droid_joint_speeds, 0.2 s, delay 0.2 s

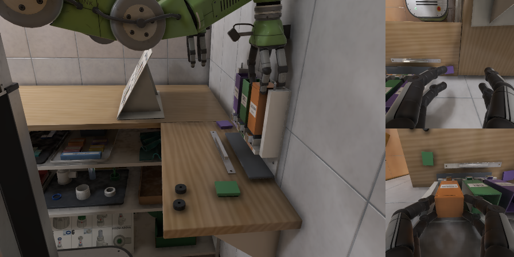R joints -15 22 43 54 120 147 46, 607 -62 247, 10 1 -99, 1 100 1, 51, tips 18 -34 146, 18 33 146, -18 33 146, -18 -34 146. L joints 8 -20 76 68 72 -161 -27, 481 249 247, 11 0 -99, 1 100 0, 72, tips 18 75 146, 18 -13 147, -18 -13 147, -18 70 147. Torso joints 797. Base. Camera 344 -684 404, 12 91 -40, 99 -12 2

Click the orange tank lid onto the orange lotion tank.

[0.00, -0.01, 0.01, 0.00, 0.00, 0.00, -0.01, 0.56, 0.000, -0.007, 0.000, 0.000, 0.010, 0.000, 0.000, 0.010, 0.001, 0.000, -0.008, 0.000, 0.00, -0.01, 0.01, 0.00, 0.00, 0.00, 0.01, 0.43, 0.000, 0.000, 0.000, 0.000, 0.000, 0.000, 0.000, 0.000, 0.000, 0.000, 0.000, 0.000, -0.001, 0.000, 0.000, 0.00]
